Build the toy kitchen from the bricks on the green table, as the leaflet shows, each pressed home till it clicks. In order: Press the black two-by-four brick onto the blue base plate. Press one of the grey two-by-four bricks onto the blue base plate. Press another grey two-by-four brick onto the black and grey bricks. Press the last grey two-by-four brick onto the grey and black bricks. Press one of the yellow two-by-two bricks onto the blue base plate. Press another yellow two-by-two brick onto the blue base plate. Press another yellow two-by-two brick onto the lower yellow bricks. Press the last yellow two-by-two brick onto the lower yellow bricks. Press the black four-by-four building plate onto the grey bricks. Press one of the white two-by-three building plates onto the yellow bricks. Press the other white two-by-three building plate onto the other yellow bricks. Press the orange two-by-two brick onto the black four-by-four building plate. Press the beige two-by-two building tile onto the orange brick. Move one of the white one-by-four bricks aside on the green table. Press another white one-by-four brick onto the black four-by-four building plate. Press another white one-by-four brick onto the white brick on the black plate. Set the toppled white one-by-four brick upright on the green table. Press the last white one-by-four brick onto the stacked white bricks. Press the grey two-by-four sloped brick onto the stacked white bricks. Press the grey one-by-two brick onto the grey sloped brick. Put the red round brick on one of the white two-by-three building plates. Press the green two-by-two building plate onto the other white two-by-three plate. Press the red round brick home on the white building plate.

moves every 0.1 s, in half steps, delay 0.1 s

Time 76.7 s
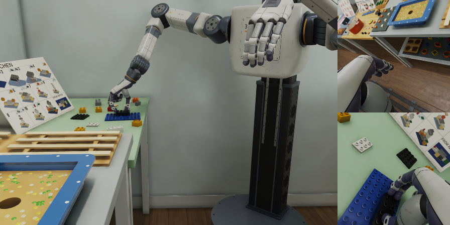C515 R448587589503600497401503487034t515521624i524570625m506569623r490540565l479539558e496484650 L557516425500600500563500577096t515512623i521394624m504394625r487393622l472396602e640515438

R506544500508500506500r500500497
R504544502r500501498l500501499
hold
hold
R496508502t501506500i500496499m500498500
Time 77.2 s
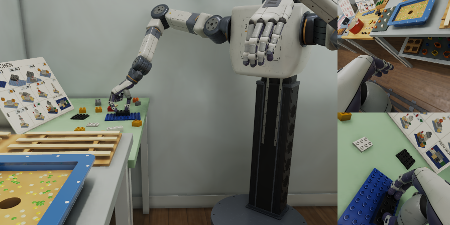C515 R449587589500600500401500487033t514523623i524571625m506570624r490541562l479540556e495484650 L557516425500600500563500577096t515512623i521394624m504394625r487393622l472396602e640515438

R500508504t501503501i500498500m500500501r500500502l500499501
R500500502t500498501i500501500m500502501r500499503l500500502
R504490502t500497501m500504501r500499503l500500502
R502484502t500496500i500503500l500500502
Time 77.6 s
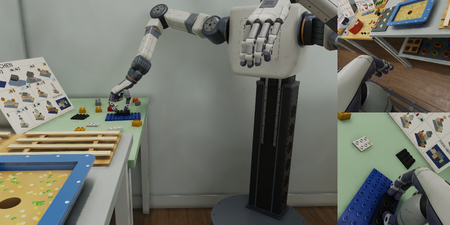C515 R449587590501600501401501487032t515524624i524571625m506571625r490540564l479540558e496483651 L556516425500600500563500577096t515512623i521394624m504394625r487393622l472396602e640515438

R500482500t500497500i500501500r500500501
Rt500499500
hold
hold
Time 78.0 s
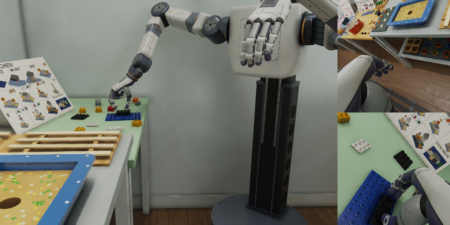C515 R449584590500600501401500487037t515521624i524573625m506573625r490540566l478540559e497481651 L556516425500600500563500577096t515512623i521394624m504394625r487393622l472396602e640515438

R495486482500502500500t500494500i500506500m500506500
R491474457500504500500t500482500i500518500m500518500
R487472423500506500500t500477500i500523500m500523500
R484480399500508500500t500482500
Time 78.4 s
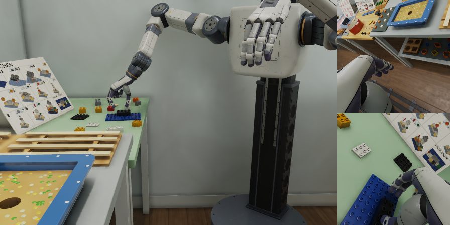C515 R448581584500600501401500489060t515510625i524585626m506585626r490540566l478540559e495485650 L556516425500600500563500577096t515512623i521394624m504394625r487393622l472396602e640515438

R481486385500510500500
R479490380500512500500
R479492380500512500500
R481494383500512500500
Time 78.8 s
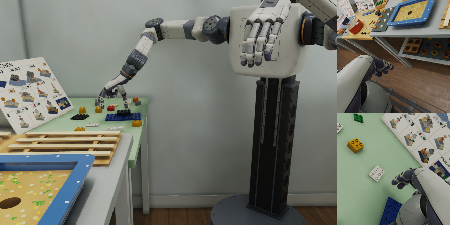C515 R444578559500600500400500497086t515496624i524597625m506597625r490540566l478540559e486509639 L556516425500600500563500577096t515512623i521394624m504394625r487393622l472396602e640515438

R481498383500514500500
R481500381500514502500e472592380
R481500381500514502500
R481500383500514502500
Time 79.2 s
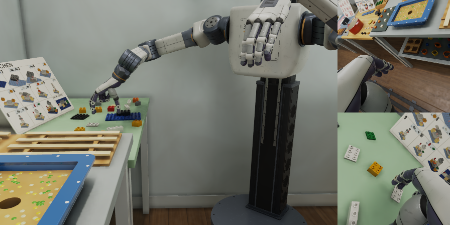C515 R440577538501600500400501505086t515496624i524597625m506597625r490540566l478540559e480529616 L556516425500600500563500577096t515512623i521394624m504394625r487393622l472396602e640515438

R483504383500514500500
R481504383500514502500
R481506383500514502500
R481508383500514502500e511504364
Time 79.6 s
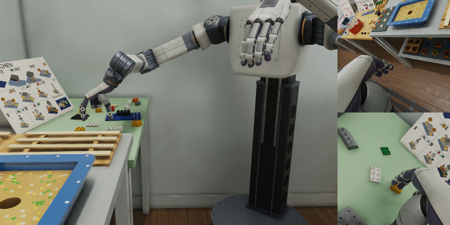C515 R437578515501600500401501515086t515496624i524597625m506597625r490540566l478540559e480536589 L556516425500600500563500577096t515512623i521394624m504394625r487393622l472396602e640515438

R481510383500512502500
R481510385500510502500
R481516389500510502500
R482522397498508502500
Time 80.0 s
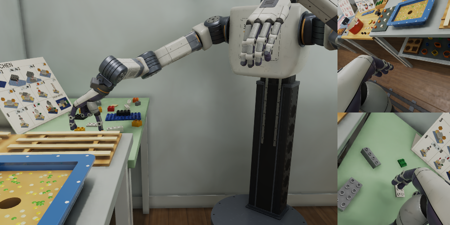C515 R433580489501600501403500524086t515496624i524597625m506597625r490540566l478540559e485534561 L556516425500600500563500577096t515512623i521394624m504394625r487393622l472396602e640515438

R487530423498506502500
R491532453
R493524480500502502500
hold
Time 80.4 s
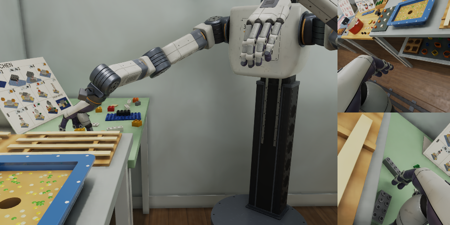C515 R431585477501600500404500527086t515496624i524597625m506597625r490540566l478540559e493530544 L556516425500600500563500577096t515512623i521394624m504394625r487393622l472396602e640515438

hold
hold
hold
R500510502t500505500i500495500m500495500
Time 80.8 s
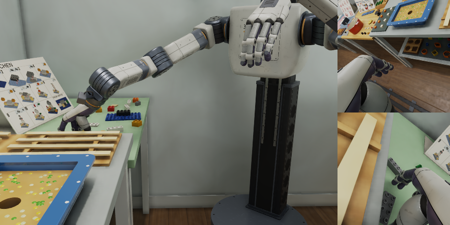C515 R431585477500600500404500527086t515496624i524597625m506597625r490540566l478540559e494530544 L556516425500600500563500577096t515512623i521394624m504394625r487393622l472396602e640515438

R500520504
R500526504i500495500m500495500
R500526502t500504500i500495500m500495500
R502520500t500504500i500495500m500495500
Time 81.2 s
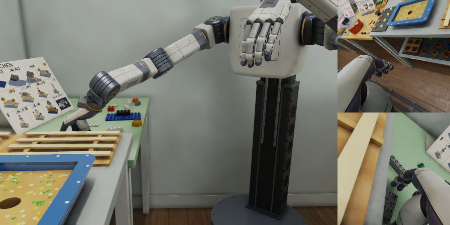C515 R431590478500600500404500527074t515502625i524590625m506591625r490540566l478540559e495531544 L556516425500600500563500577096t515512623i521394624m504394625r487393622l472396602e640515438

R502516500t500504500i500495500m500495500
Rt500504500i500495500m500495500
Rt500504500i500495500m500495500
Rt500504500i500495500m500495500
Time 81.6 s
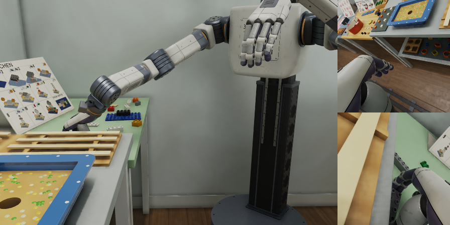C515 R431592478500600500404500527063t515507625i524584625m506584625r490540566l478540559e495532543 L556516425500600500563500577096t515512623i521394624m504394625r487393622l472396602e640515438

Rt500499500i500495500m500495500
Rt500503500i500498500m500499500
Rt500513500i499496500m500496499r500500498l501500499
Rt501523498i499493499m500493498r500500497l501500497
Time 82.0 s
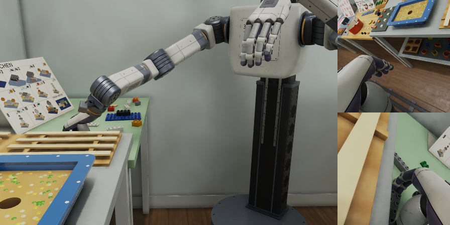C515 R431592478500600500404500527060t515507625i524582625m506582625r490540565l479540559e495532543 L556516425500600500563500577096t515512623i521394624m504394625r487393622l472396602e640515438

Rt501524498i499490499m500491498
Rt501523497i499488499m500489498r500500497l500500498
R500490506m500488498r500500497l500500498
R501470516500498500500l500500498
